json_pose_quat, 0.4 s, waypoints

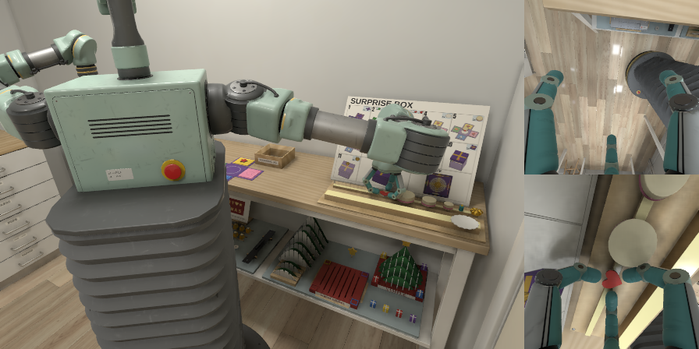R 159 -637 839, 2 -2 -100, -70 71 -3, 33, tips 0 -24 132, 22 12 132, -21 12 133. L 439 265 1056, 0 0 -100, 0 -100 0, 142, tips 0 82 147, 71 -41 147, -71 -41 147. Base. Camera -653 -199 1342, 89 -6 -44, -9 -99 -4
{"right": {"position": [0.159, -0.637, 0.839], "rotation": [0.006, -0.381, 0.924, -0.012], "gripper": 0.033, "thumb": [0.000, -0.024, 0.132], "index": [0.022, 0.012, 0.132], "middle": [-0.021, 0.012, 0.133]}, "left": {"position": [0.439, 0.265, 1.056], "rotation": [0.000, -1.000, 0.000, 0.001], "gripper": 0.142, "thumb": [0.000, 0.082, 0.147], "index": [0.071, -0.041, 0.147], "middle": [-0.071, -0.041, 0.147]}, "base": [0.000, 0.000, 0.000]}

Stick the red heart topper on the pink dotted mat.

{"right": {"position": [0.159, -0.637, 0.836], "rotation": [0.006, -0.381, 0.925, -0.013], "gripper": 0.027, "thumb": [0.000, -0.021, 0.132], "index": [0.018, 0.010, 0.132], "middle": [-0.017, 0.010, 0.132]}, "left": {"position": [0.438, 0.265, 1.056], "rotation": [0.000, -1.000, 0.000, 0.000]}, "base": [0.000, 0.001, 0.001]}
